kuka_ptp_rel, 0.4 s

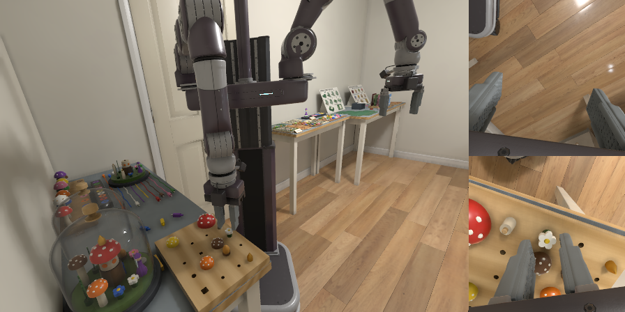R joints -21 77 2 98 5 3 33, 402 -58 845, 0 0 -100, 29 96 0, 30. L joints 89 23 31 101 0 25 -89, 68 547 1057, 0 0 -100, 0 100 0, 94. Torso joints 881. Base. Camera 879 25 1199, -94 -10 -32, -8 99 -8

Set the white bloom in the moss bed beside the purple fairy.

R: PTP_REL {A1 -0.06, A2 2.87, A3 0.17, A4 -2.80, A5 0.26, A6 -0.23, A7 -0.20}
